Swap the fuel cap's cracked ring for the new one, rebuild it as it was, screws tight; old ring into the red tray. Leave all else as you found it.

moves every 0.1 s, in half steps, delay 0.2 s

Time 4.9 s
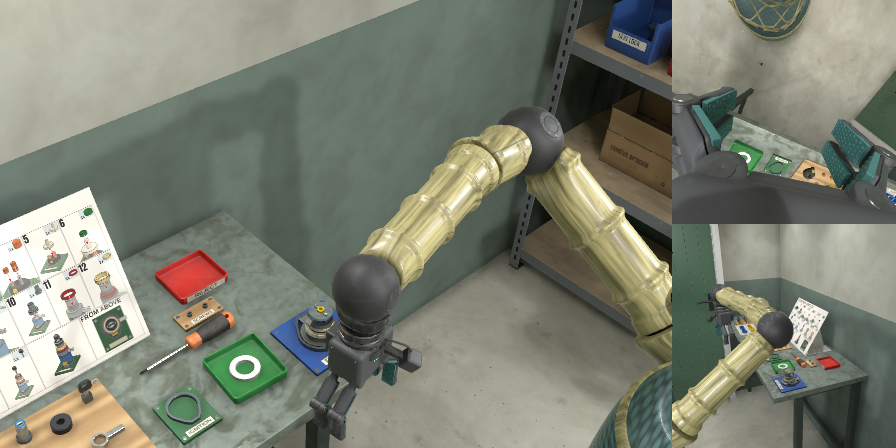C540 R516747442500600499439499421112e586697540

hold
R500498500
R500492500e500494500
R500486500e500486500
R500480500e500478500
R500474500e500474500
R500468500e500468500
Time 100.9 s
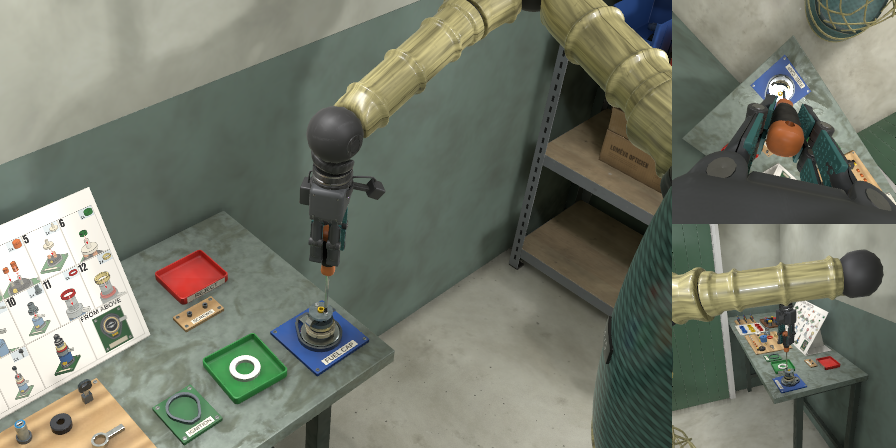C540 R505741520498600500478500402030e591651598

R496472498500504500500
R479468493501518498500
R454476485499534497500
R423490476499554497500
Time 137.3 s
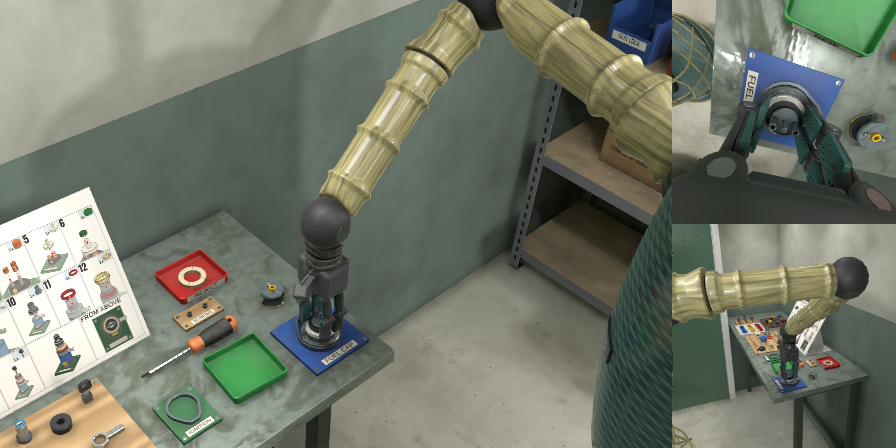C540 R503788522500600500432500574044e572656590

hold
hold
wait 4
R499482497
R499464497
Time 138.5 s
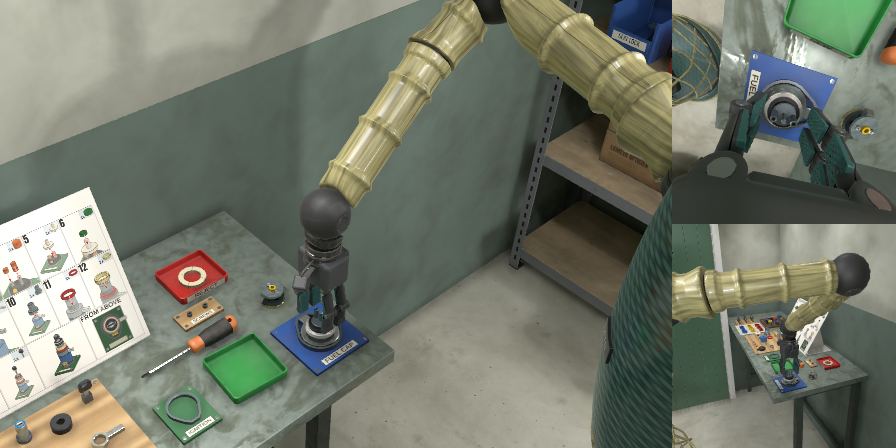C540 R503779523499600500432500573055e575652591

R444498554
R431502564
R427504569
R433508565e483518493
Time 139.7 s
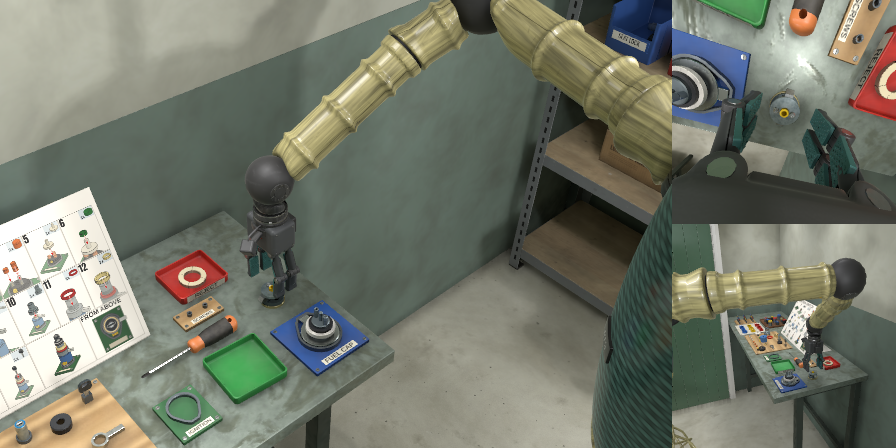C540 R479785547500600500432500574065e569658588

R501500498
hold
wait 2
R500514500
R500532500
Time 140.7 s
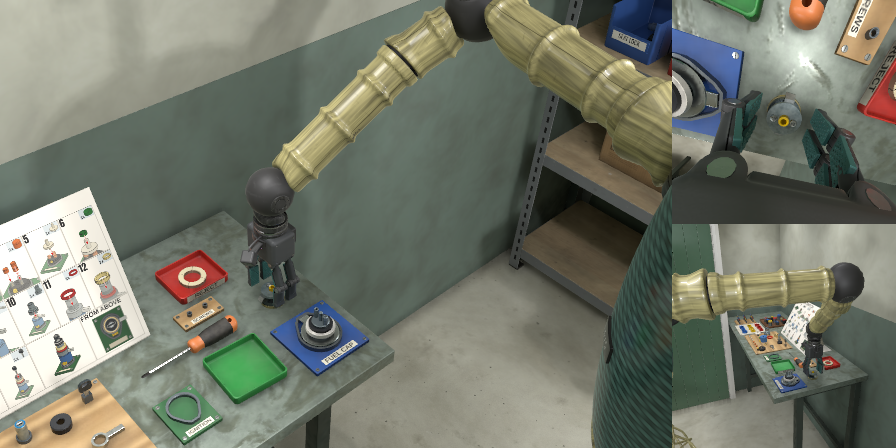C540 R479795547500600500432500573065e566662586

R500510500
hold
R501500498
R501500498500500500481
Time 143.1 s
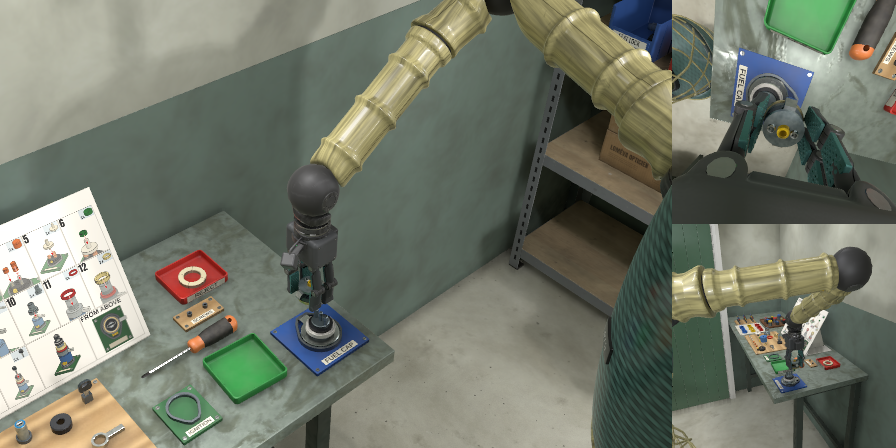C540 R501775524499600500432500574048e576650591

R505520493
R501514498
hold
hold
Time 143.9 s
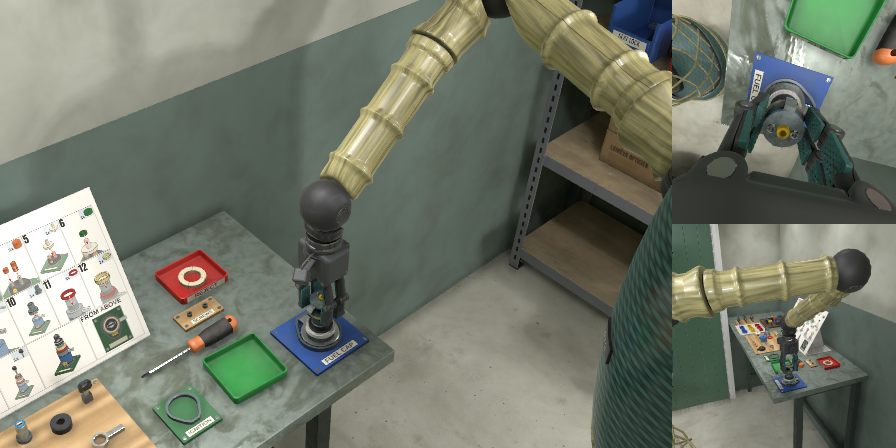C540 R503778522500600500432500574048e575651591

R500506500
R498514499500502500500
R498516499
R498514499
R501508498
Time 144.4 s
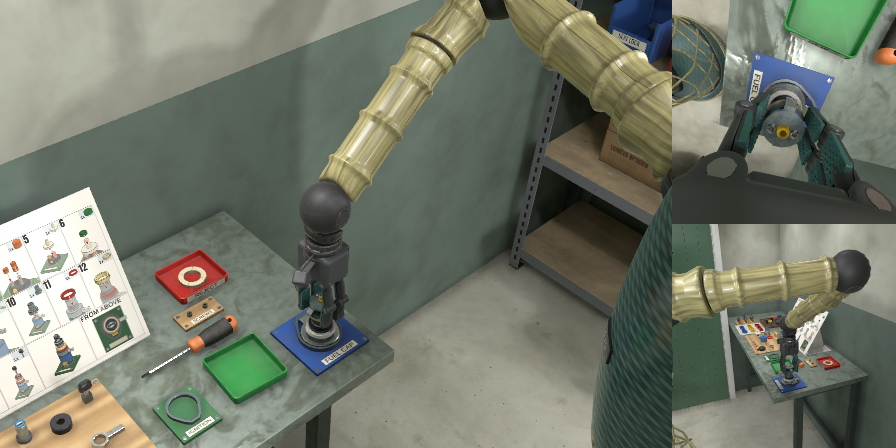C540 R503781522500600500433500574048e573652590

R501502498
hold
hold
hold
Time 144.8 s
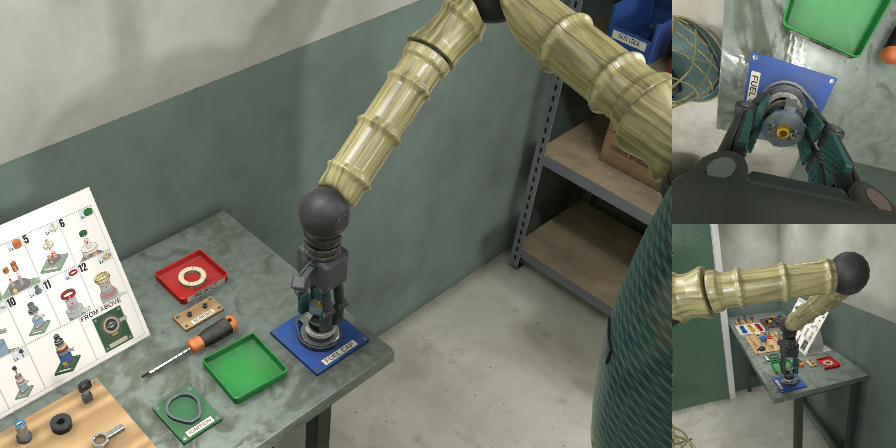C540 R503783522500600500433500574048e573653590

R501502498
R501508498
R501512498
R501512498
R501510498
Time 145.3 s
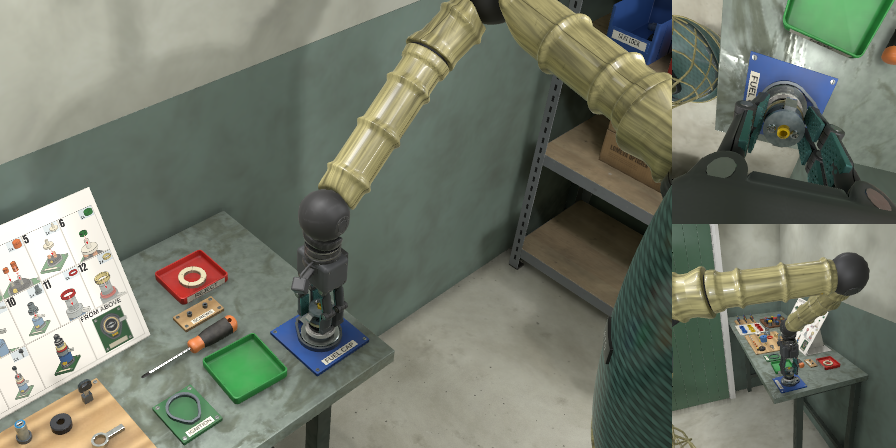C540 R503784522500600500433500574048e572654590

R501508498
R500504500
hold
hold
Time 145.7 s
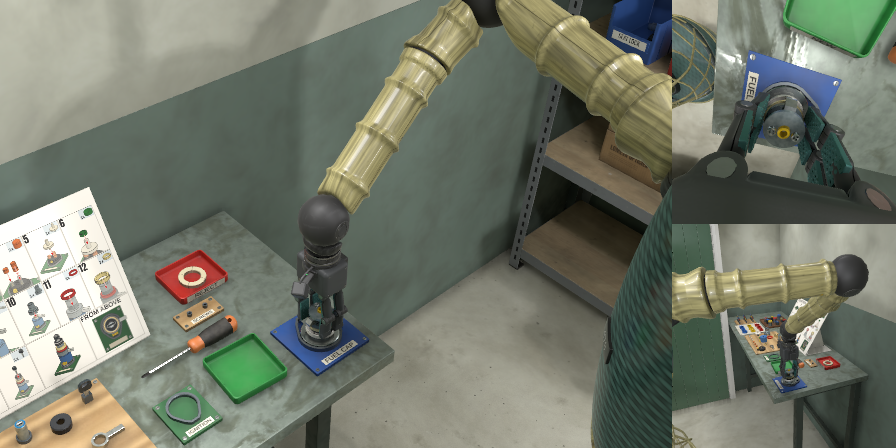C540 R503786522500600500433500574048e571655589

R501500498
R501502498500500500511
hold
hold
hold
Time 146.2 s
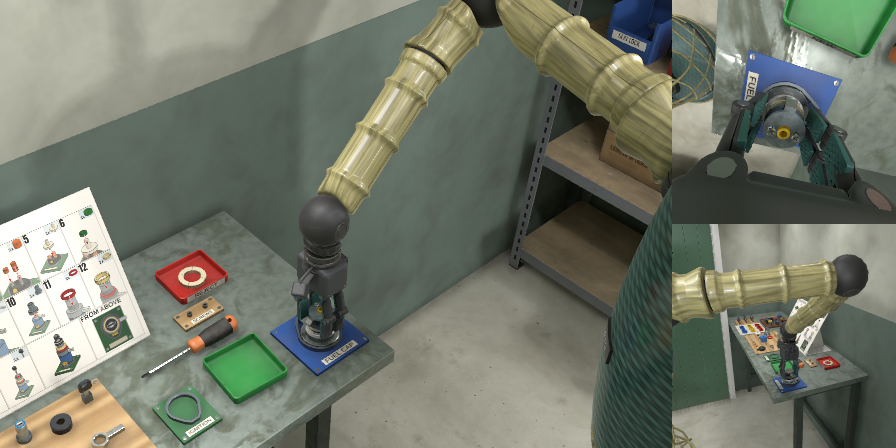C540 R503787522500600500433500574059e571655589

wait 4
R500480500
R500460500
R499444497e520478509
R493440497500500500492e520478509
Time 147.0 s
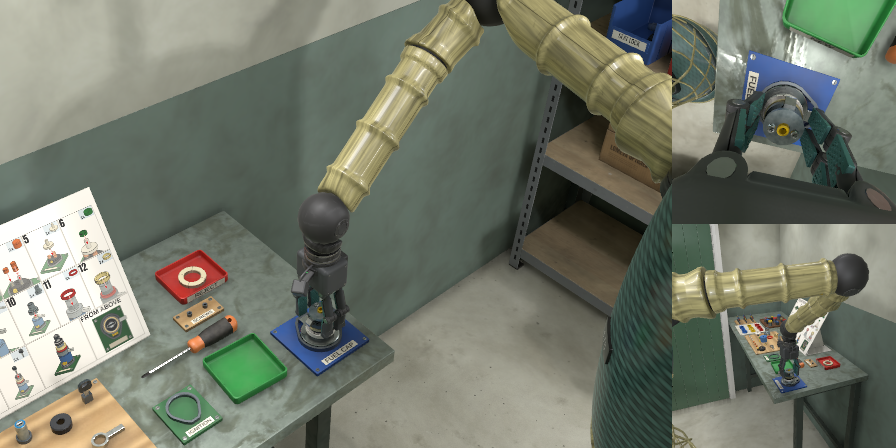C540 R503783522500600500433500574059e573653590

R470458500
R442482499
R415494496
R398496495
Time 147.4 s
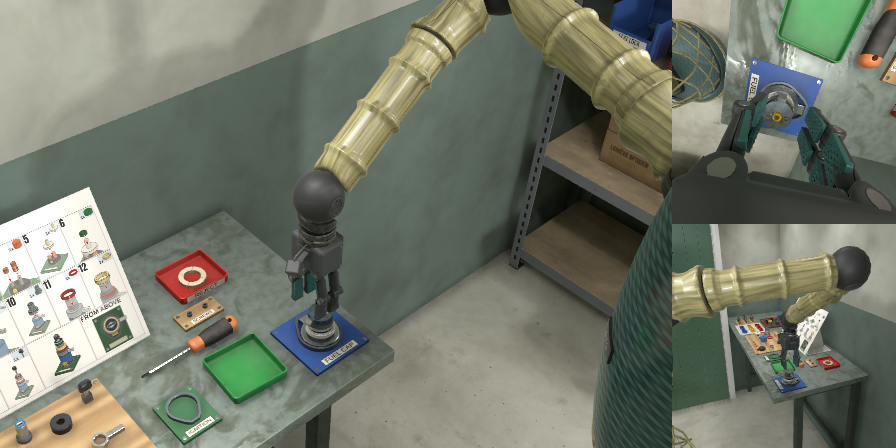C540 R496774522500600499433500574051e572649589

R397496497
R395496496
R397498497e442518458
R399500496e443522456
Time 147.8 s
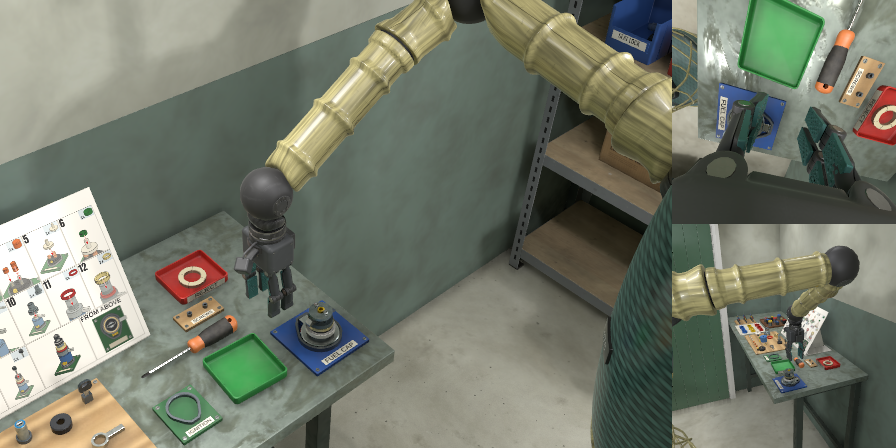C540 R474773522500600499433501574051e558650580

R418510497e453524462
R442520499
R470526500
R491526501
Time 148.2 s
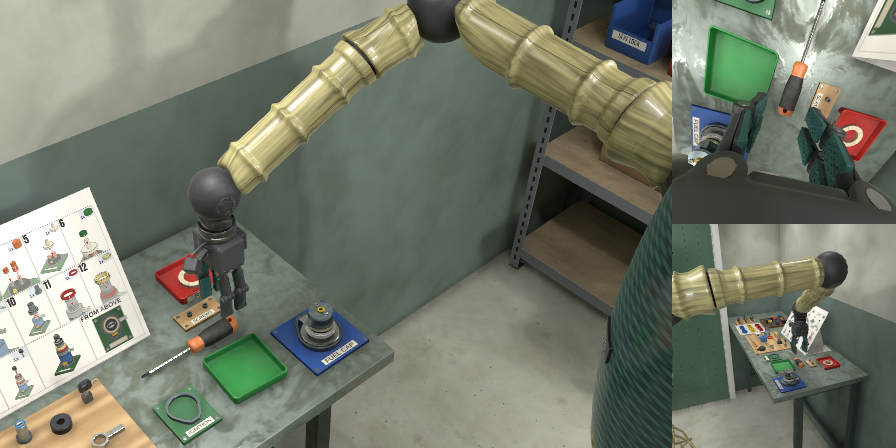C540 R456775521501600499433501574051e547656571

R500516500
R503506499
R503502499500502500500
hold
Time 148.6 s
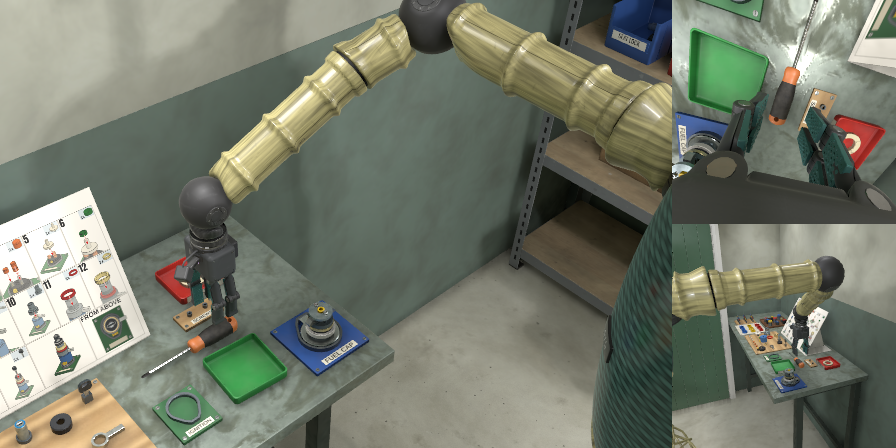C540 R454779521500600500433500574051e546658570

hold
hold
R499514497500500500493
R500532496500502500500
R502552496502504501500
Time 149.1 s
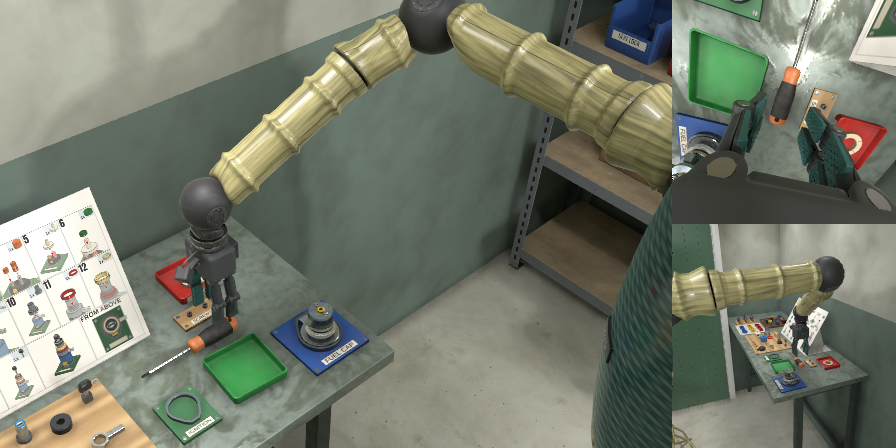C540 R454780521500600500434500575051e545659570

R499558497
R501552498500502500500
R501538498
R503526499
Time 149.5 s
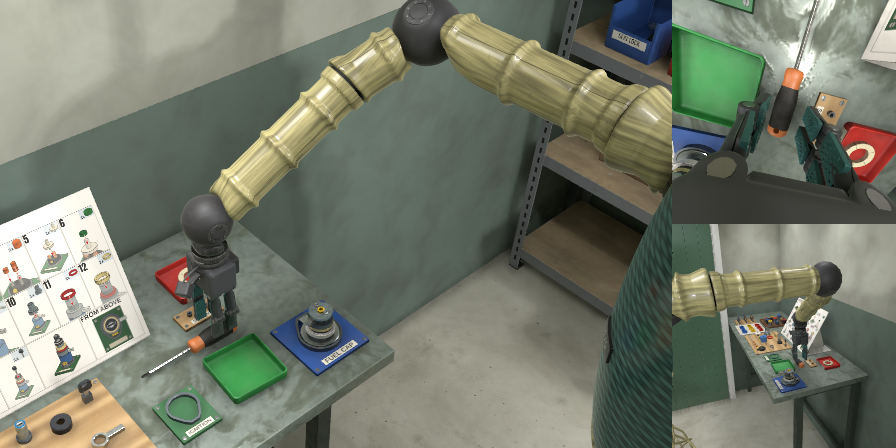C540 R454792521500600500435500576044e542665567

R501518498
R500510500
hold
hold
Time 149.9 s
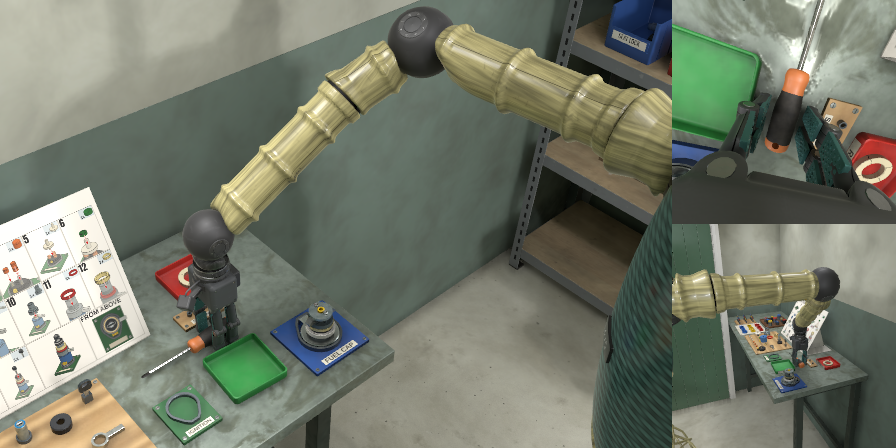C540 R455796521500600500435500576044e541668566

R501498498500500500486
hold
hold
hold
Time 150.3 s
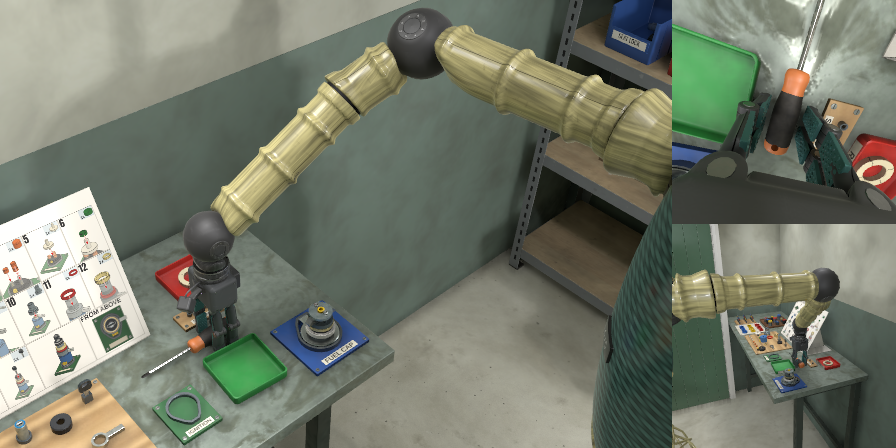C540 R455796521500600500435500576038e542668566

R500500500500500500496
hold
hold
hold
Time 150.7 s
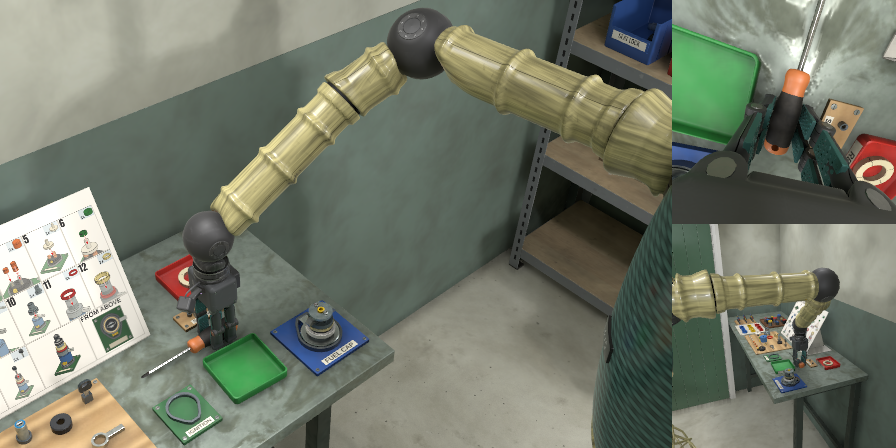C540 R455796521500600500435500576033e542668566

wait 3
R500482500
R501458503503498499500
R504426511514488487500
R510406522527478472500
R513400530540470463500
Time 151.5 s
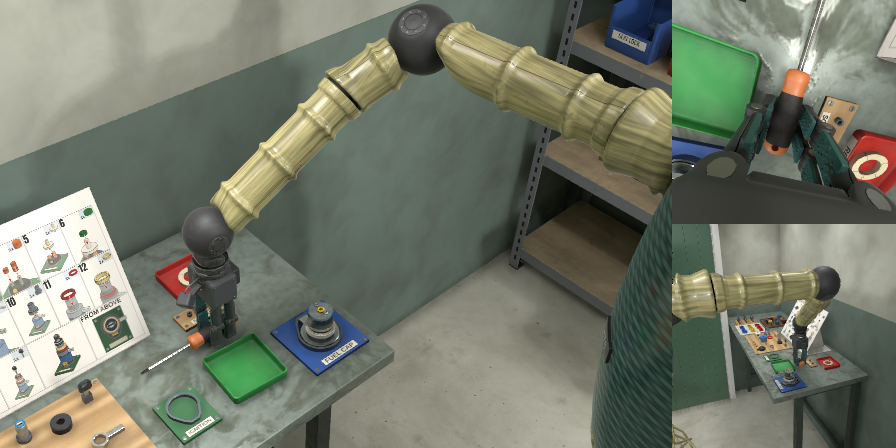C540 R455788522504600504432499574033e541662566

R518406534548464460500
R519414537554462460500
R518422538560462463500
R518430538564460469500
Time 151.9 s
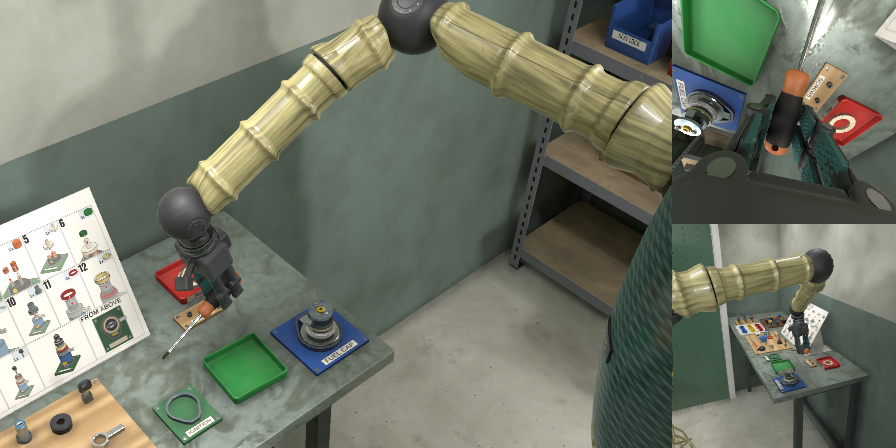C540 R458770529523591534418499557033e532648553

R521438537564460473500
R523448538564462478500
R522460540566462483500
R522478540569464486500
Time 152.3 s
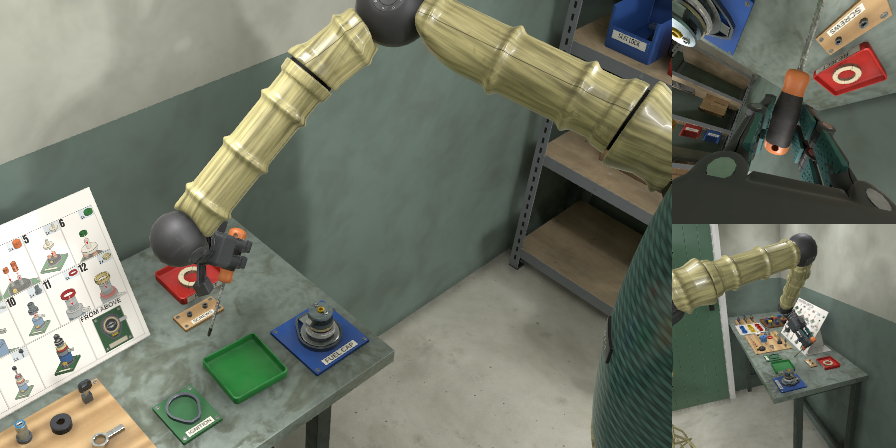C540 R464755538522555581404499527033e524638536

R520496539568470490500
R518520534560482493500e454552404
R515538526547492496500e455564393
R507538514529496499500e468552417
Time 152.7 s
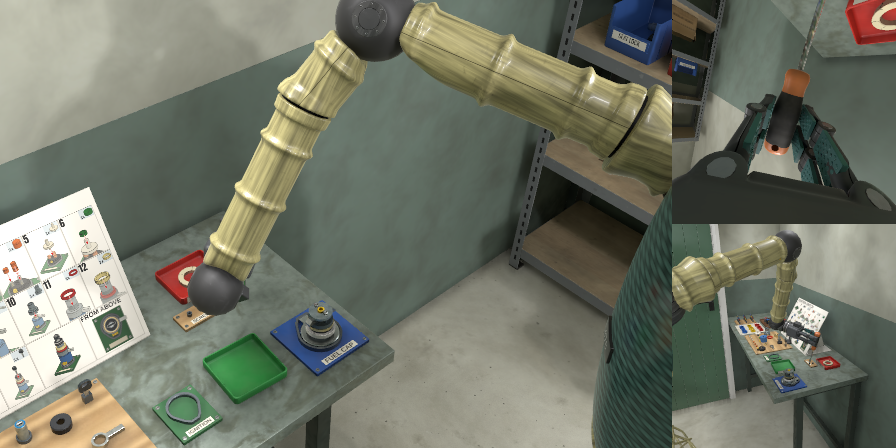C540 R468753546506515599400500506033e515642518

R503530503511498500500e482536451
R504524500503500499500
R503520499
R500512500500500500500
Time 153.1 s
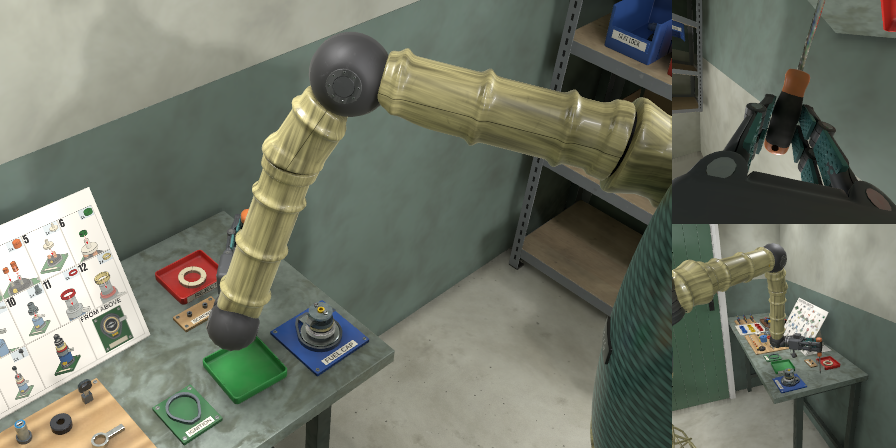C540 R469761549504497600400500504033e510651506

hold
hold
hold
R500510489486500503500
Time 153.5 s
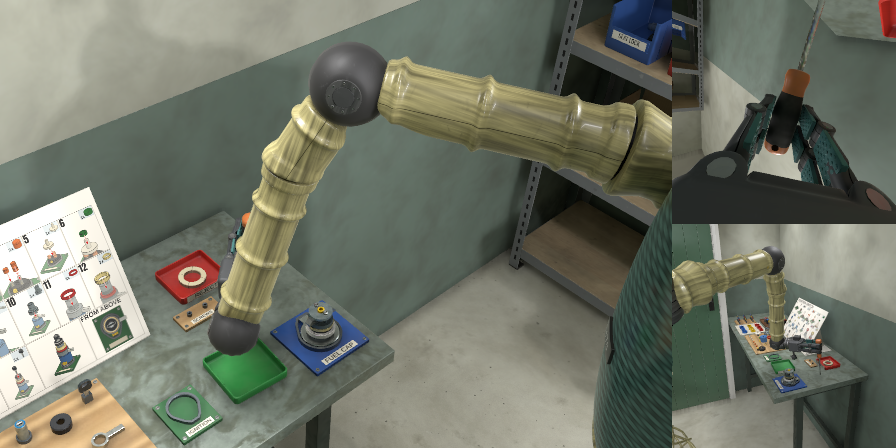C540 R469761549504495600400501504033e510652505

R501510477473500502500
R500510474462500501500
R500508480458500501500
R501504487454500502500
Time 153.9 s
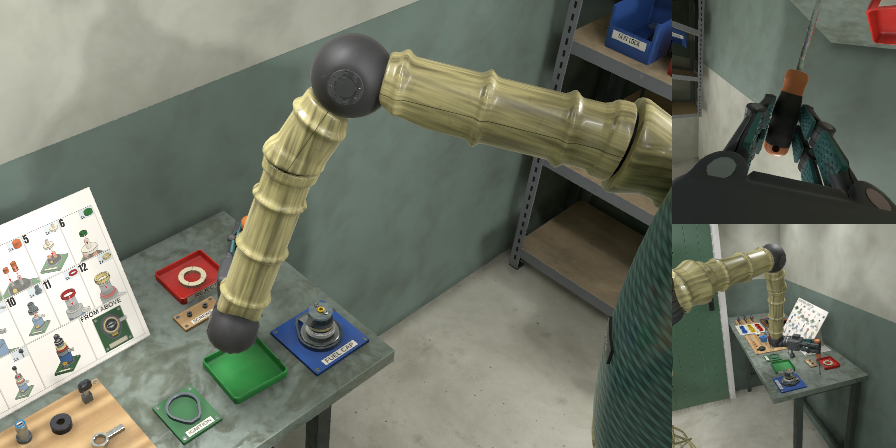C540 R469762546504508600400500504032e512645509

R501504494449500502500
R501506498446500503500
R502506501447500501500
R501506503447500501500
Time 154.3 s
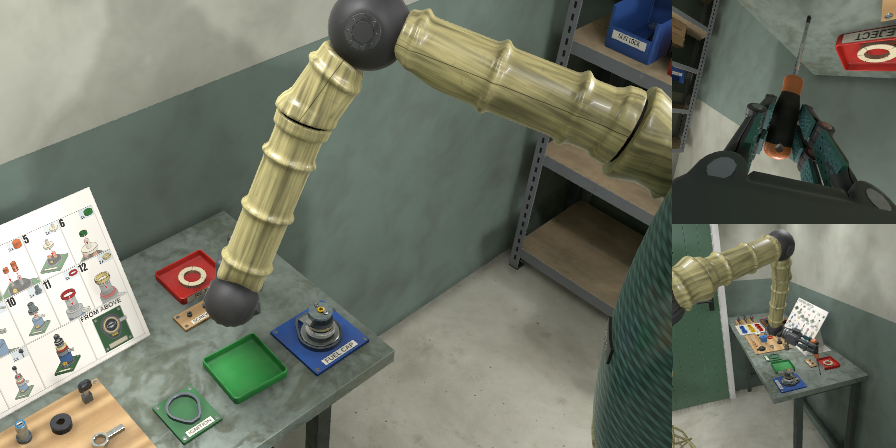C540 R469762543503541591400500504031e520632525

R500508504447500501500
R502508505445500500500
R502510505445500500500
R501510507447500501500
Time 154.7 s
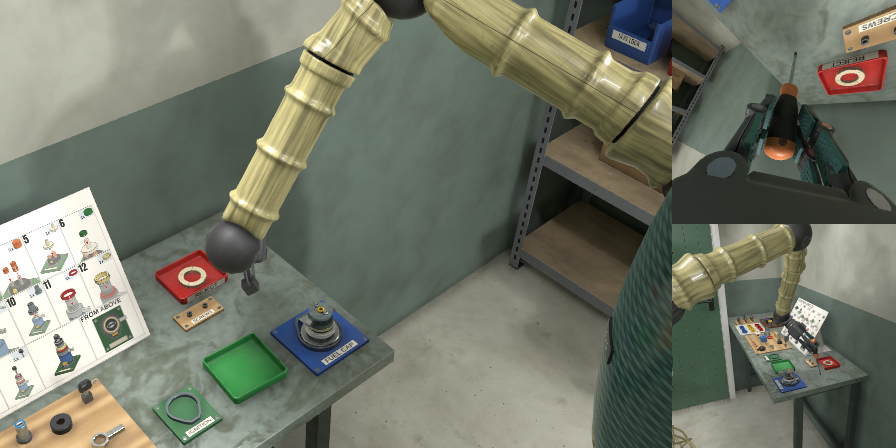C540 R469761543503572569400500504031e534626546

R501512507449500502500
R501512507455500503500
R501512507467500501490
R499512506480500500490
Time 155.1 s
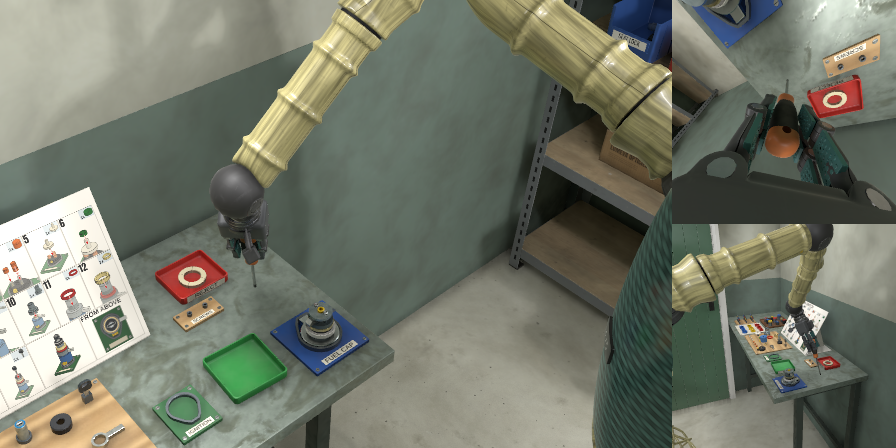C540 R469761543501592539400500504032e549628565

R500512504491500501490
hold
hold
hold
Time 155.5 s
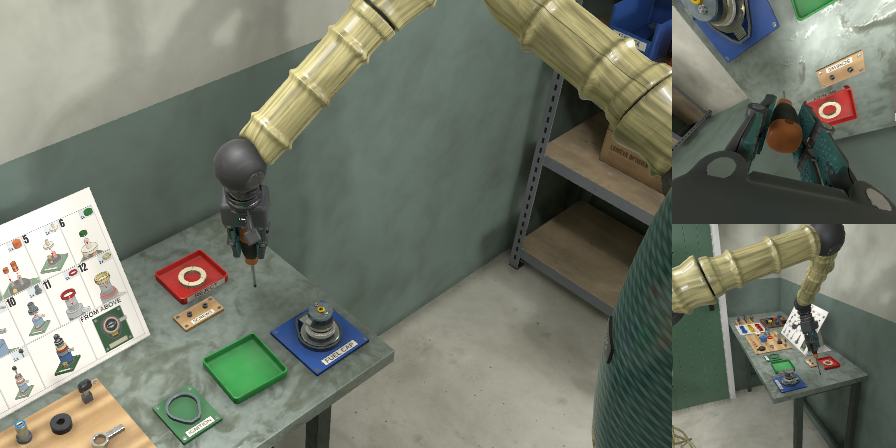C540 R469761544501596528400500504031e552629569

hold
hold
R501514503e504518511
Re514542528
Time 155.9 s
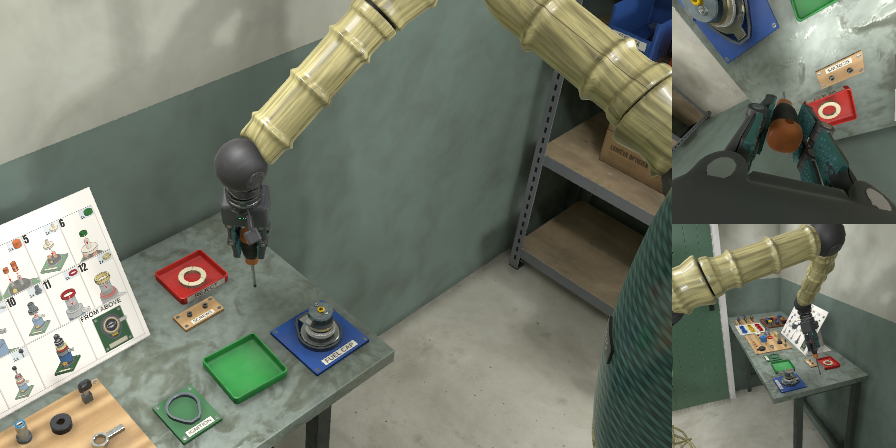C540 R469761544501596527400500504031e553629569

Re522558540
R502512505e526562542
R500512504e522564536
R499512502500498500500e522566534
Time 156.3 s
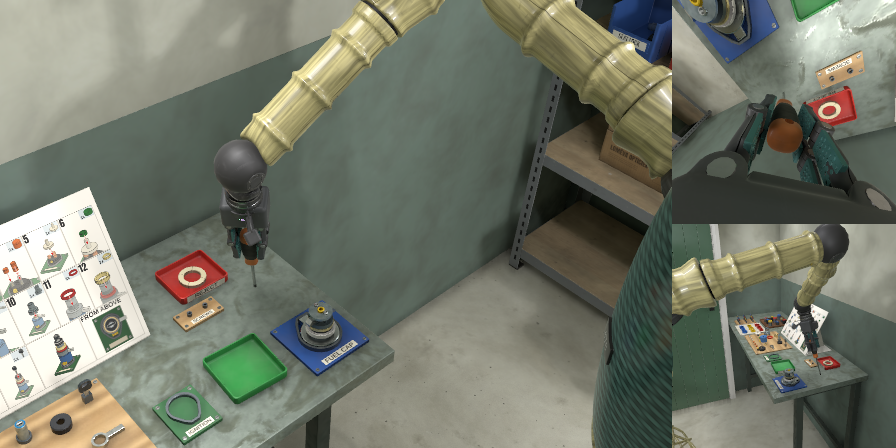C540 R469761544501596528400500504031e557639576

Re523566532
Re524564530
R500510504e522560525
Re521560522
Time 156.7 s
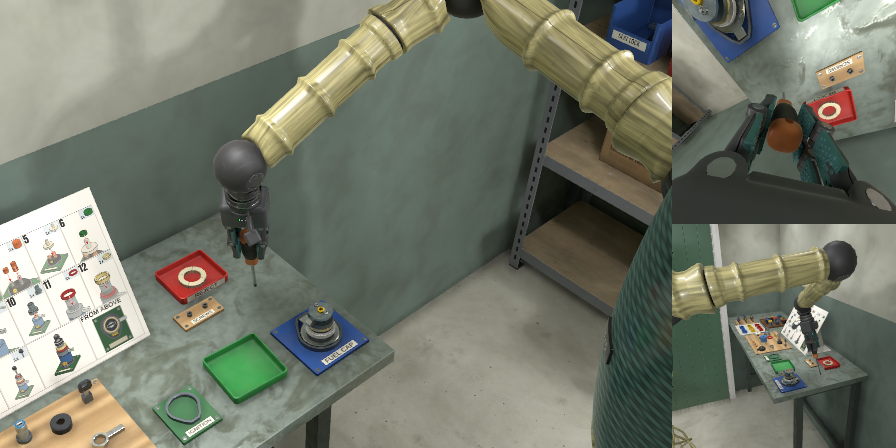C540 R469761543501596528400501503031e561651582

Re522562520
Re521560518
Re518558514
R500508504
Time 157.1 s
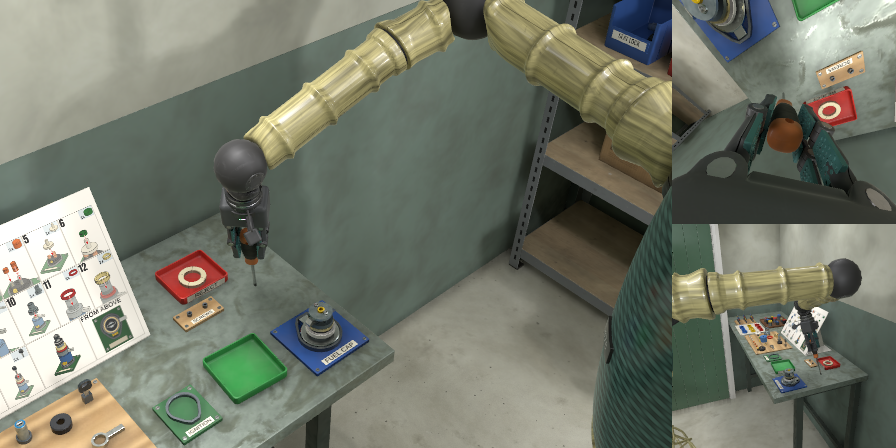C540 R469762544501596528400500503031e565663586

hold
hold
hold
R502486510493500501500
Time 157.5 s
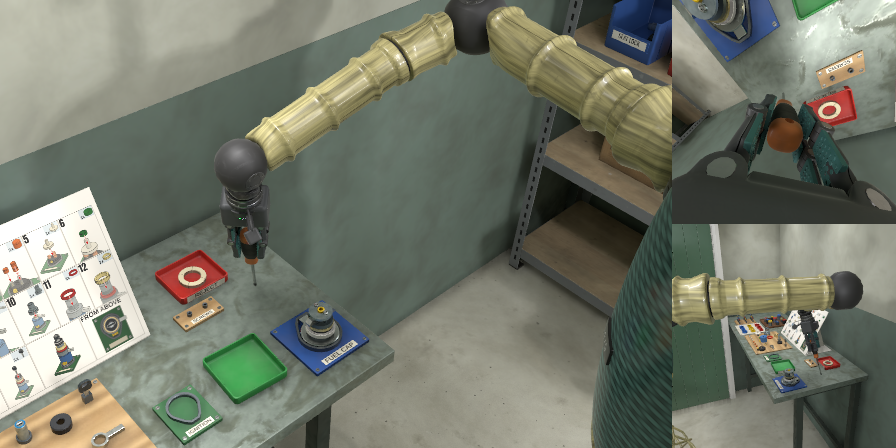C540 R469762544501596528400500503031e566667587

R506464516487496501500
R524440504484478497500e555504535
R545432482485454495500e563504536
R558434466485436494500
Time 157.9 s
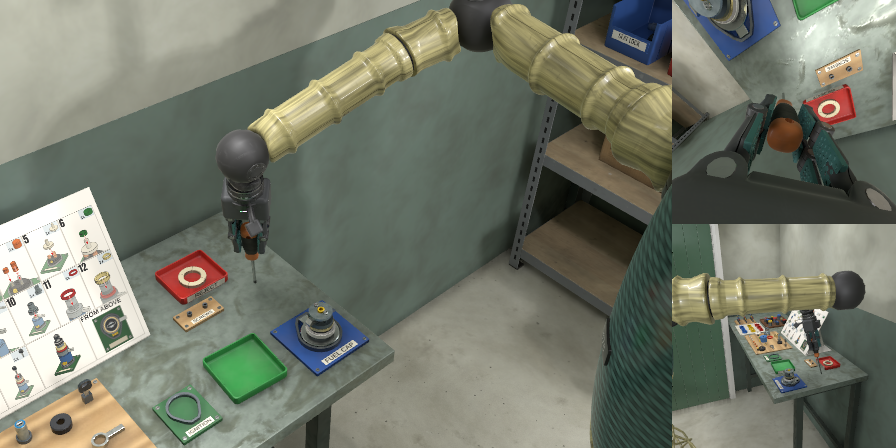C540 R470757546500598521400500500031e573666591

R563438455484426491500
R564440452485422489500
R562442453486420492500e543486516
R562454448489412491500e533494514
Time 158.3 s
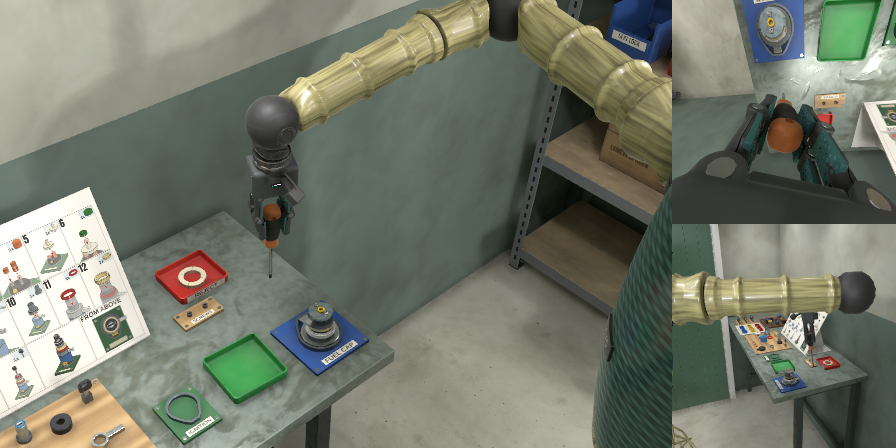C540 R483742538497600509412502452031e586662597

R559468443491404492500e522498510
R551488443493402495500
R546512448499410497500
R534512462501432498500
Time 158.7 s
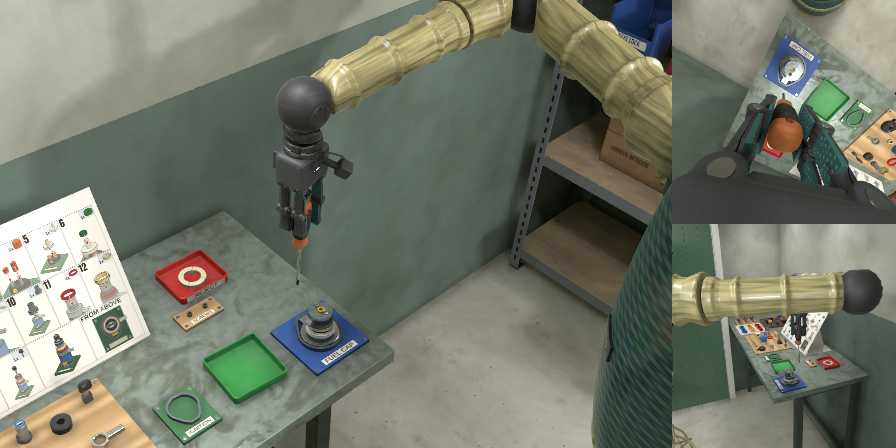C540 R497734526499600500470500404031e592661599

R520508478499458497500
R509504489498480499500
hold
hold
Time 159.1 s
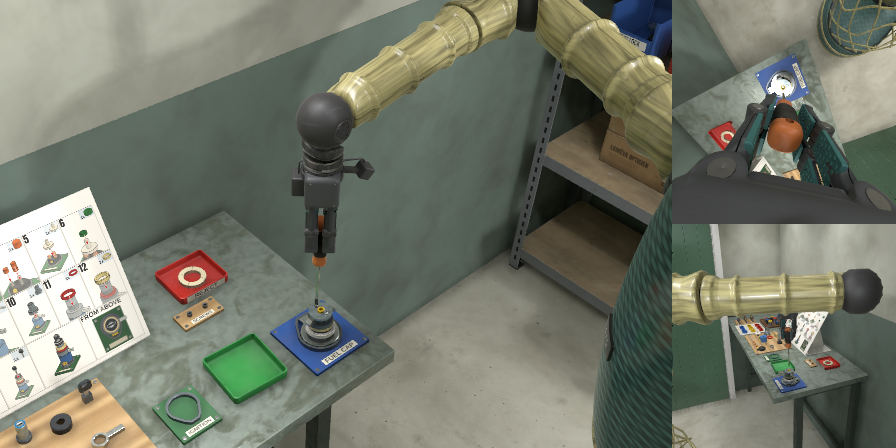C540 R502736520500600500506500400031e592661599

hold
hold
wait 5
R494500515502500496500
R490504528502500494500
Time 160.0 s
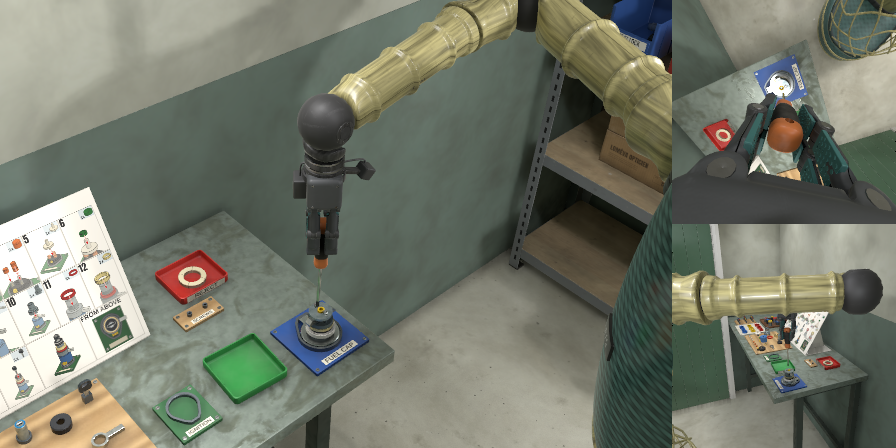C540 R502736520500600500506500400031e592661599

R493508521
R497510507
R500512500
R502514496500504500500
